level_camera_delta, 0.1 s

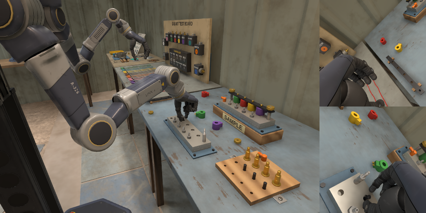R 82 379 726, 0 100 0, 68 0 73, 9, tips 16 30 124, 15 64 126, 7 44 71, -10 41 61, -21 39 57. L -115 174 1055, 0 100 0, -99 0 -15, 39, tips 15 -20 124, 21 -75 125, 4 -74 125, -12 -75 122, -27 -77 109. Base. Camera 425, -2 41 91, 100 5 0

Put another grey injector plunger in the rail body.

R500489500500500500501t499500500i500500500m500500502r500500502l500500502 Lt500500500i500500500m500500500l500500500 B500500500
